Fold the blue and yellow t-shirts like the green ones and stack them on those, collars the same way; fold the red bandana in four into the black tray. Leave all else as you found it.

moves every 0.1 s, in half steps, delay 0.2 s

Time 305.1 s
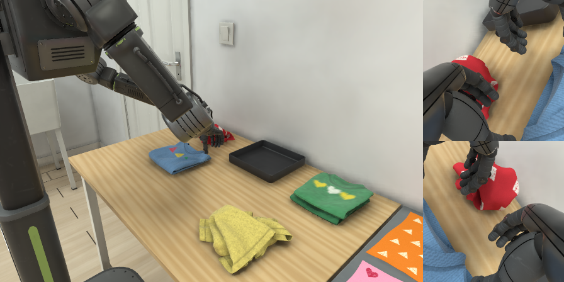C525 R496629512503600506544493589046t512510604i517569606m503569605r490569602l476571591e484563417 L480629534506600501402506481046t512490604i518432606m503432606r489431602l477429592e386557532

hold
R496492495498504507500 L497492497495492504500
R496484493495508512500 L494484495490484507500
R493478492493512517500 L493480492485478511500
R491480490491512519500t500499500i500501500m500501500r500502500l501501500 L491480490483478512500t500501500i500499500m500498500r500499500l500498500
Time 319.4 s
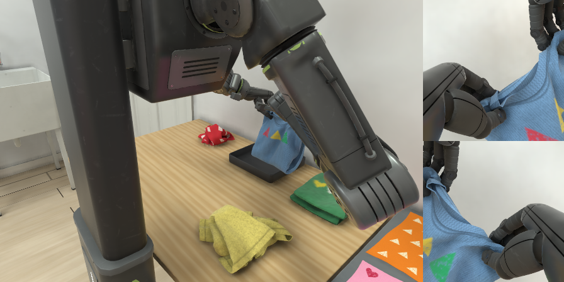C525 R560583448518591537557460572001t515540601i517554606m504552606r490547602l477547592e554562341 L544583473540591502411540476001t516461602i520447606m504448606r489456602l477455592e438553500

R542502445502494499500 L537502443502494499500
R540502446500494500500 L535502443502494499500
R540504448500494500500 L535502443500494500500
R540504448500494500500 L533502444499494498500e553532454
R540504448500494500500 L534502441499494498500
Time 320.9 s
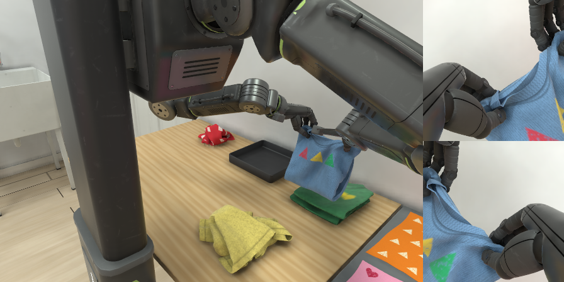C525 R584586419513591539548460578001t515540601i517554606m504552606r490547602l477547592e562533312 L565586441540591507415540465001t515461602i520447606m504448606r489456602l477455592e465571472

R506516492 L503516491
hold
R497506499
hold
hold
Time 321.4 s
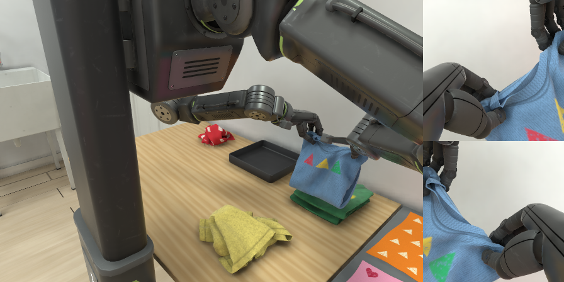C525 R586589415512591539547460579001t515540601i517554606m504552606r490547602l477547592e561532310 L567589438540591508416540464001t515461602i520447606m504448606r489456602l477455592e467572468

hold
hold
hold
L496498501
R499498503 L497498503
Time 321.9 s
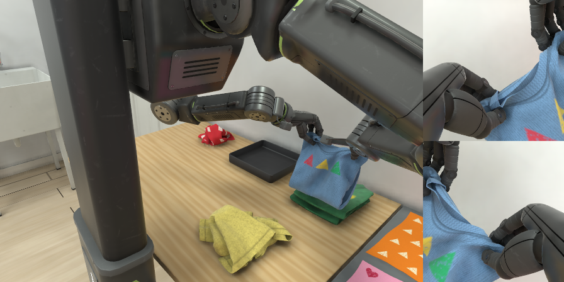C525 R586589415512591539547460579001t515540601i517554606m504552606r490547602l477547592e561532310 L567589438540591508416540464001t515461602i520447606m504448606r489456602l477455592e467572468

hold
hold
L496498501
hold
R496498499
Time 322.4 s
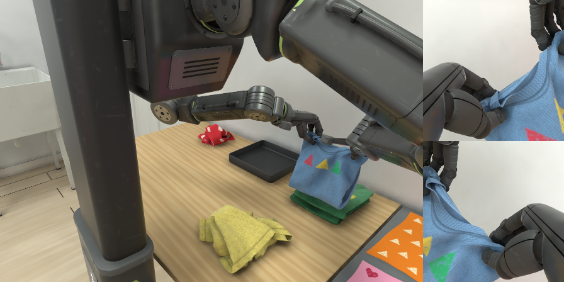C525 R586589415512591539547460579001t515540601i517554606m504552606r490547602l477547592e561532310 L567589438540591508416540464001t515461602i520447606m504448606r489456602l477455592e467572468

hold
hold
hold
R501508504 L499510504
R504518507 L504520507e502498508
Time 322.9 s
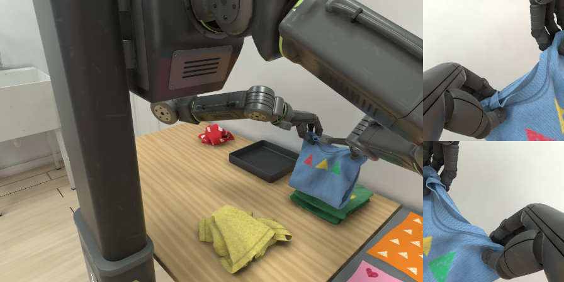C525 R586589415512591539547460579001t515540601i517554606m504552606r490547602l477547592e561532310 L567589438540591508416540464001t515461602i520447606m504448606r489456602l477455592e467572468

R507528510 L507528510
R510530512 L508530512
R510532514 L510532514499500503500
R513532515498500501500 L513532515
R516532518496500501500 L516534518497502505500
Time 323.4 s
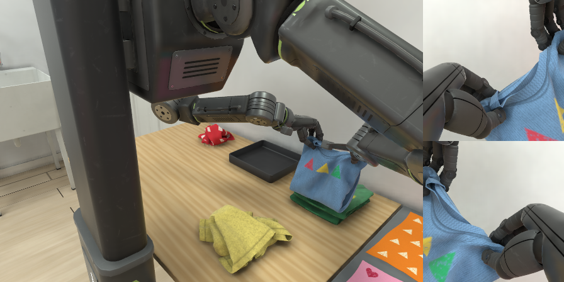C525 R588593417512591539547460579001t515540601i517554606m504552606r490547602l477547592e560535312 L568593439540591508416540464001t515461602i520447606m504448606r489456602l477455592e467571469

R519532519494500502500 L517532520497502505500
R519532521492500502500 L519532521498502507500
R519530521491500505500 L520530523496500508500
R520528523491500505500 L520528523496500508500
R520528523491498505500 L520528523497500509500
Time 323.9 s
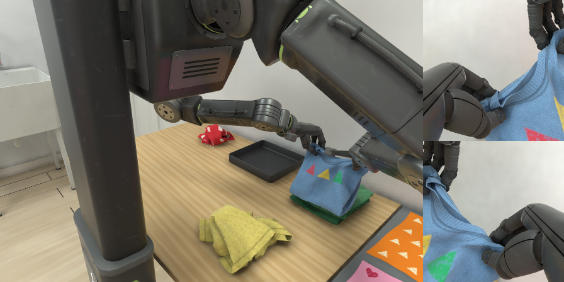C525 R591600420511593536547463580001t515540601i517554606m504552606r490547602l477547592e562540317 L572600443537593506414536464001t515461602i520447606m504448606r489456602l477455592e469571469

R522526523490498503500 L522526523497500509500
R522526523490498503500 L522526523497502509500
R522526523489500505500 L522526523495502510500
R520526523487500506500 L522526523495502512500
R522526523487500506500 L522526523493500513500e533482511
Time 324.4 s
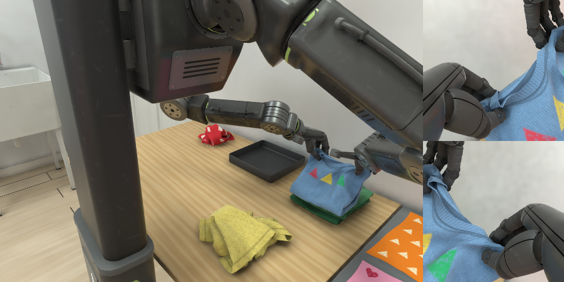C525 R596606424508595531547469582001t515540602i517554606m504552606r490547602l477547592e567540325 L576606447531595504412530463001t515461602i520447606m504448606r489456602l477455592e473569470

R522526523487500506500 L522526523493500513500
R522526523487500506500 L522526523493500513500
R520526523485498507500 L520526523494502514500
R520526523485498507500 L520526523494502514500
R519524521485498507500 L519524521494502514500
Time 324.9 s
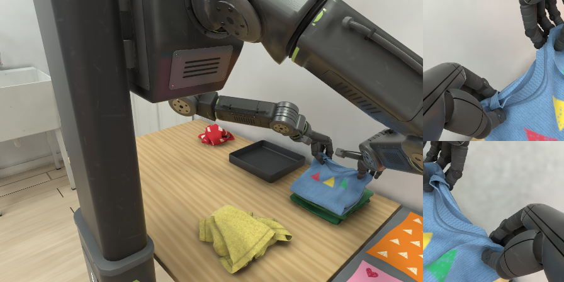C525 R600612429503597522549479585001t515540602i517554606m504552606r490547602l477547592e572540334 L581612451522598500409520463001t515461602i520447606m504448606r489456602l477455592e480566471

R519524519485498507500 L519524521494502514500
R519522519483498507500 L519522519494502514500m500510495
R517522520483500507500e527474567 L519522519494502514500i497519492
R517520520483500507500e525474568 L517522520494500514500
R516520518485500507500 L515522516494500514500m500510496
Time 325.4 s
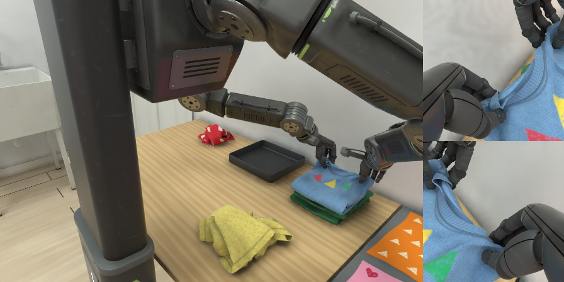C525 R604618433497599513548490587001t515539602i517554606m504552605r490547602l477547592e578537344 L585617455512599496407510464001t515462602i520447606m504449606r489456602l477455592e486563471

R515518516487498506500 L513520515494500514500
R512518513487498506500 L512518513495502512500
R512518513489500504500 L510518514495502512500
R510518512489500504500 L510520512495502512500t502479488
R508518512489500504500 L510518512495500510500e539472490
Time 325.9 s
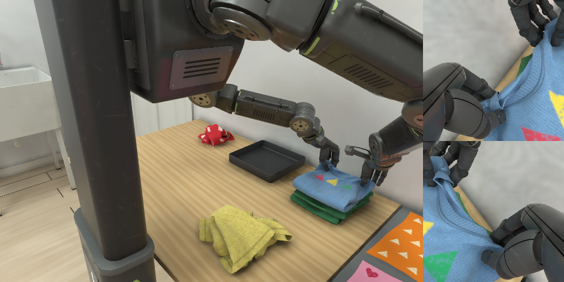C525 R608622436492600503547501588001t515539602i517554606m504552605r490547602l477547592e582533356 L589622458502600492407499464001t515462602i518448606m504449606r489456602l477455592e493559470

R507512508 L505512509496500508500
R504506505494500502500
hold
hold
Rr500499500
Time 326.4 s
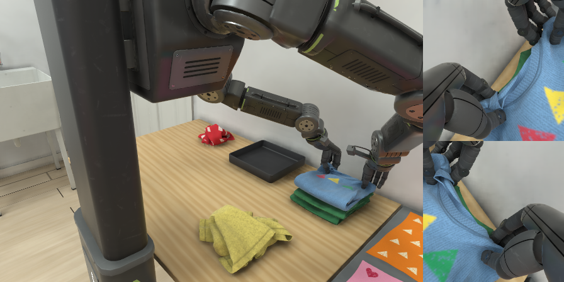C525 R610625437489599498547507588001t515539602i517554606m504552605r490547602l477547592e582532364 L590625459497599489407493465001t515462602i518448606m504449606r489456602l477455592e499555468

hold
Rt501519489i499482493 L498500501t501481490i498517493m500509496
Rt501517491i499483494m500492497 Lt500486494i499515495m500507497
R499500503t500516492 L499502503t500488495i499514495
R499502503t500510495i501486496m500494498r500501500l500501500 L499502503t500493497i500511497m500505498r500499500l500499500e511490503
R499502504t499498500i501493498m500498499r500504500l500504500 L501502502t499502500i499506498m500502499r500495500l500495500e512486505
R499502504502500499500t498489502i501498499m500500499r500506500l500505500 L501500504502500499500t498510502i500501499m500499499r500492500l500494500e513486507
R499500504t497489502l500506500 L503498503501500497500i500501499m500500499e510488505
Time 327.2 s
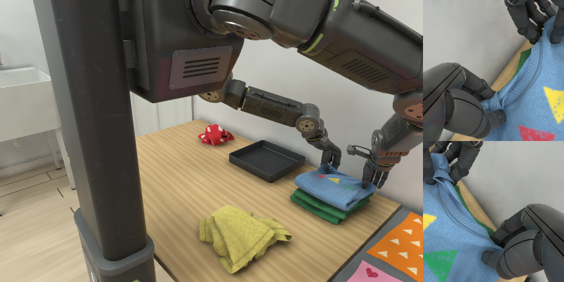C525 R610625437489599497547507588001t515539602i517554606m503552606r490547602l477547592e582532365 L590625460496599489407493465002t515463603i518448606m503449606r489456602l477455592e500555468

R499498504503500497500t497487502i500502500m500503500r500505500l500506500 L503498503503500495500t498512502i500497500m500496500r500493500l500494500e508490506
R499498504505500496500t497488502 L503498503t498509501m500498500r500497500e508492504
R500498506505500496500t497487501i500504500m500505500r500504500l500505500 L503496503503500495500t498512500i500495500m500495500r500495500l500493500e508492504
R500498506505500496500m500503500l500503500 L503496503503500495500t498508500i500499500m500499500r500499500l500497500e508492504
R500496506t498489500i500504500m500504500r500504500l500504500 L503496503t498511500i500495500m500495500r500495500l500495500e508490504
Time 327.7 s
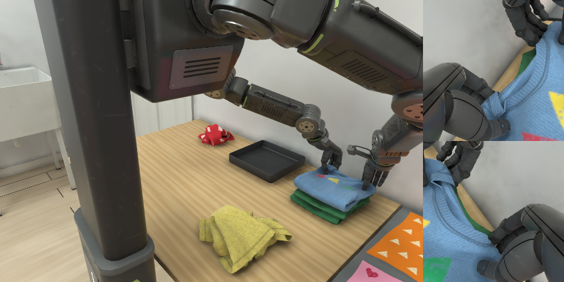C525 R611625438490600499547506588015t513526604i518554605m503553605r490554602l477555592e582532366 L592625460498600490407495464014t513474605i518447605m503447605r489446602l477446592e501553470

R500496506506500498500 L503496503501498496500t499507500i500497500m500497500r500497500e508490504
R500496506506500498500t499492500i500504500m500504500r500505500l500504500 L503496503501498496500t499509499i500495500m500495500r500495500l500495500e507490502
Rr500503500 L503496503503500495500e507490502
R497496503503502497500t500497500 L501496502501500496500t500504500
Rt500499500 Lt500501500i500499500
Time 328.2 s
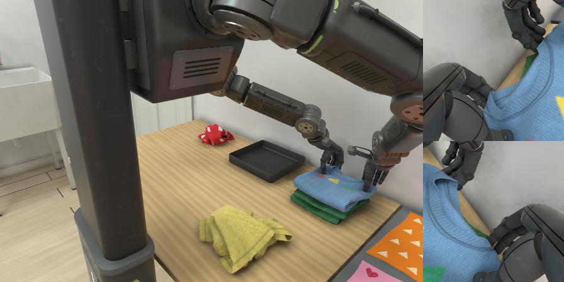C525 R611625440492600502547502588032t511514605i518559605m503558605r489559602l477560592e582533366 L593625461501600492407498464030t512485604i518442605m503442605r489441602l477440592e502551471

Rt501501500 Lt501494500i500503499m500502499r500504500l500504500
Rt501502500 Lt502484498i500508498m500504499r500507500l500507500
Rt501503500 Lt502476495i500512497m501506498
Rt501504500 Lt502477494i500511497m501506498
Rt500504500 Lt501489497i500506499m500504499r500503500l500503500
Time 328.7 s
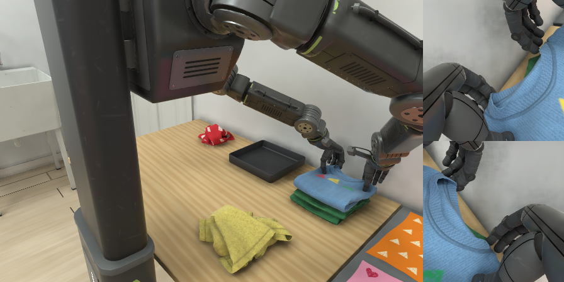C525 R612625440493600504548500588035t512513604i518561605m503560605r489561602l477562592e581533365 L594625461503600492407499464029t513483604i518443605m503441605r489443602l477441592e503551471

Rt500504500 Lt500501502i500501501m500503501r500504500l500504500
Rt500504500 Lt499506503i500499501m500501501r500504500l500504500
R494498500t500504500 Lt499506503i500500501m500501501r500505500l500505500
Lt499505502m500501501r500504500l500504500
Lt500504501i500500501
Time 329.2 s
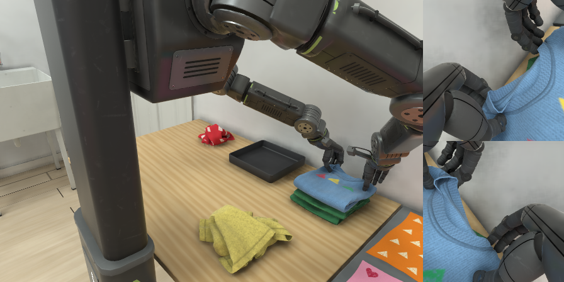C525 R612625440493600504548500588031t512517605i518561605m503560605r489561602l477562592e581533365 L594625461503600492407500464006t514468602i518451604m504448604r489449602l477448592e503551471

Lt500503501r500502500l500502500
Lm500501500r500502500l500502500
Rt501501499 Lt500502501
Lm500501500
Lr500501500
R496494501t500499500i500501500m500502500r500502500l500502500 L498498501t500502500i500499500m500499500r500499500l500499500
R497488503 L499494503t500506500i500492501m500493500r500491501l499492501
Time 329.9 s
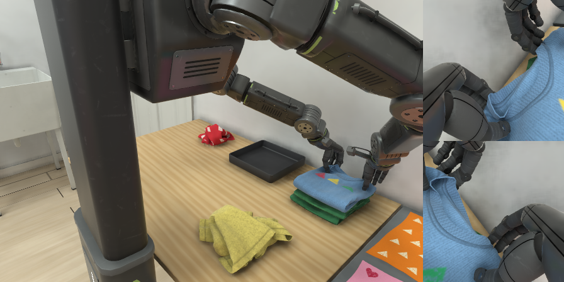C525 R611625440493600504548500588029t513519604i518561605m503560605r489561602l477562592e581533365 L594625461503600492407500464012t513474604i518451605m504449605r489455602l476453592e503551471

R499484504t500497500i500503500m500503500r500503500l500503500 Lt500511501i500485501m500486501r500484500l500483500e509488503
R499480504t500497500 L499492503t500512500i500484500m500486500r500481500l500482500
R499478504 L499494503l500488499
R499474503 Lr500492499l501492499e509488503
R496470501 L498496501
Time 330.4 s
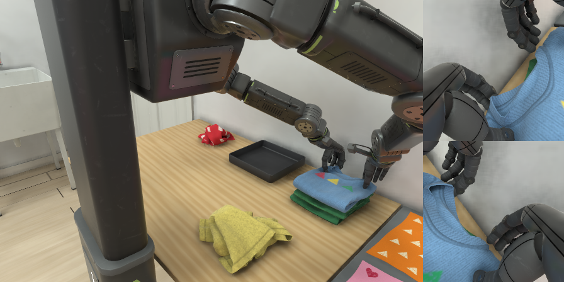C525 R612623441493600504548500588035t513516604i518563605m503563605r489564602l476565592e582532365 L594624461503600492407500464036t513485605i518436605m504436605r489438603l476437593e503550472

R496468499 Lm500499500
R496468499e510478493 L499496503
R496468499
R496474499
R496482499 L496496501
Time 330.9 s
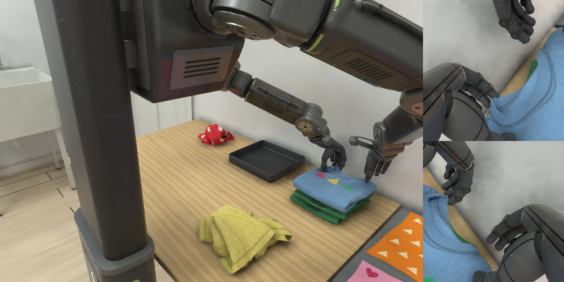C525 R612617441493600504548500588036t513515604i518564605m503564605r489564602l476565592e583530363 L594624462503600492407500464042t513488604i518433605m504433605r489433602l477431592e504548473

hold
hold
hold
hold
R496490499 L498486501
R493484498 L498472501
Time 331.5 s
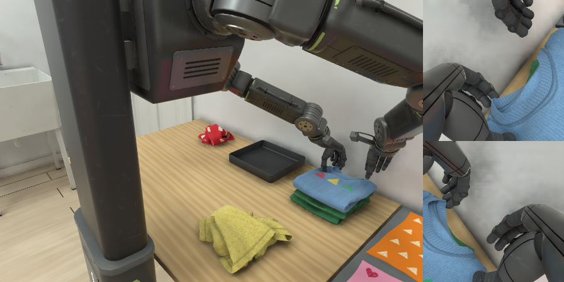C525 R612615441493600504548500588036t513515604i518564605m503564605r489564602l476565592e584527361 L594623462503600492407500464042t513488604i518433605m504433605r489433602l477431592e504548473

R492478496 L499462503
R491478497 L497458503
R489476493 L494456500
R486474490 L487454498
R478470482 L474454496502502499500e481488541
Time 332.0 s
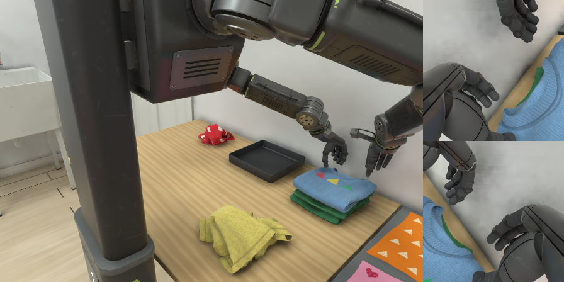C525 R612612441493600504548500588036t513515604i518564605m503564605r489564602l476565592e585526360 L595618462503600492407500464042t513488604i518433605m504433605r489433602l477431592e503547476

R471468475 L462452491501504497500
R463464469 L447452485501506497500
R457464463 L438452483501508496500
R453464458 L430454482501508496500
R449464457 L424456484501508496500
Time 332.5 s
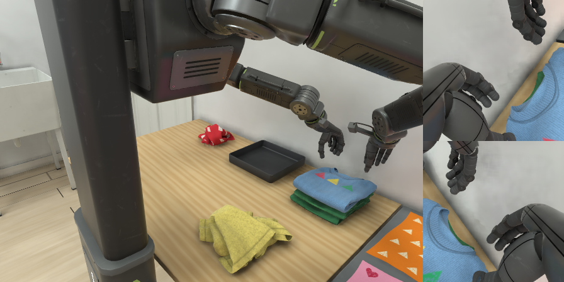C525 R607606436493600504548500588036t513515604i518564605m503564605r489564602l476565592e585524353 L589609460504600493406501466042t513488604i518433605m504433605r489433602l477431592e499546485

R444470455504500499500 L415462489501508496500
R439474452508500498500 L408466493502508493500e432496552
R434478449511500495500 L401472497502510493500
R430480449513502494500 L395474499501510491500
R428482449513502494500 L391478500501510491500
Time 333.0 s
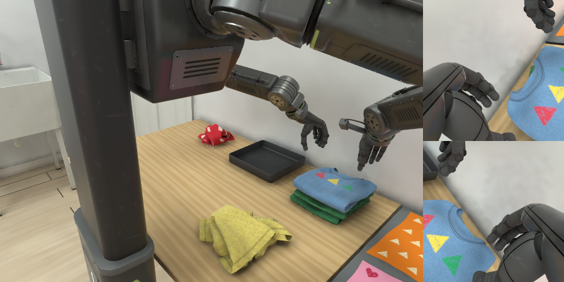C525 R597600428494600506548498587036t513515604i518564605m503564605r489564602l476565592e583522340 L574601458508600494405506471042t513488604i518433605m504433605r489433602l477431592e487546495

R430484450513502494500 L396480501501510491500
R450488465 L423486501
R471492480 L454492500
hold
R495500497
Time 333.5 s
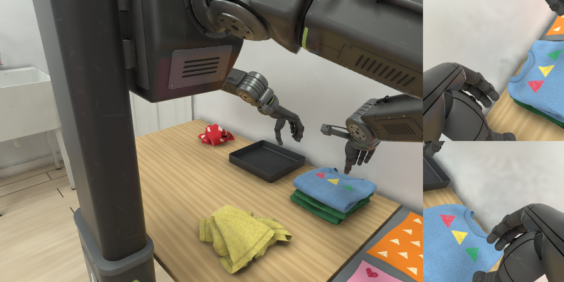C525 R585597419499599514549489586036t513515604i518564605m503564605r489564602l476565592e576524326 L556597459513599495404512476042t513488604i518433605m504433605r489433602l477431592e471545504

hold
hold
hold
hold
hold
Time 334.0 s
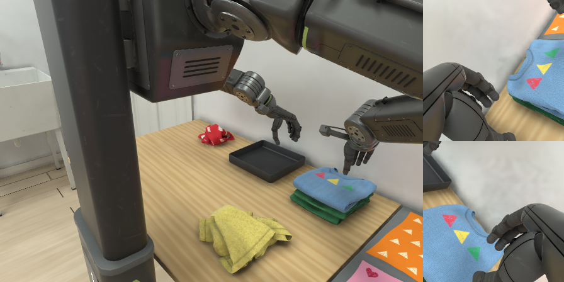C525 R584597419499599514549488586036t513515604i518564605m503564605r489564602l476565592e576524324 L554597459513599495403512477042t513488604i518433605m504433605r489433602l477431592e469545505

R499500498
hold
hold
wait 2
B497500500
B488499502
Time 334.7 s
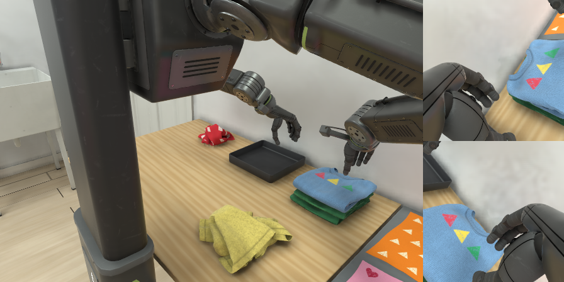C525 R584597418499599514549488586036t513515604i518564605m503564605r489564602l476565592e576524324 L554597459513599495403511477042t513488604i518433605m504433605r489433602l477431592e469545505

B475498503
B462497505
B451495506
L492496496 B443494508
B438494508
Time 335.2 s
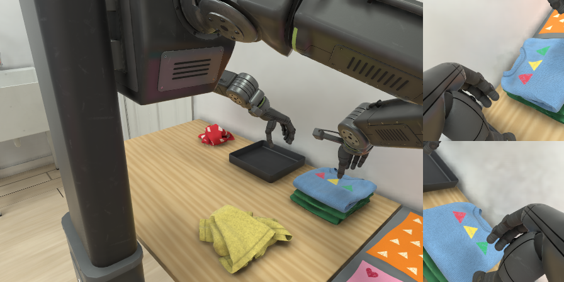C525 R578597414498599514548489587036t513515604i518564605m503564605r489564602l476565592e569524318 L547597454513599494404511476042t513488604i518433605m504433605r489433602l477431592e460545499

B437495508
B439495508
B444495507
B451495506
B461497505
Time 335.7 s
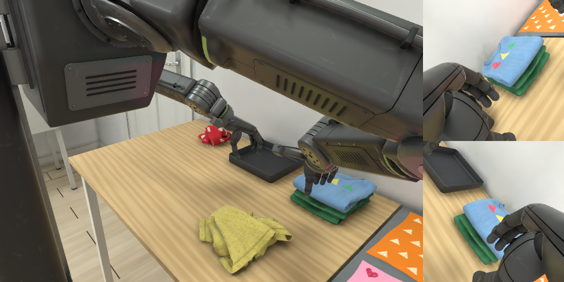C525 R552597395498599514546488588036t513515604i518564605m503564605r489564602l476565592e547524300 L520597434513599495404512473042t513488604i518433605m504433605r489433602l477431592e433545477

B473498504
B487499502
hold
hold
hold
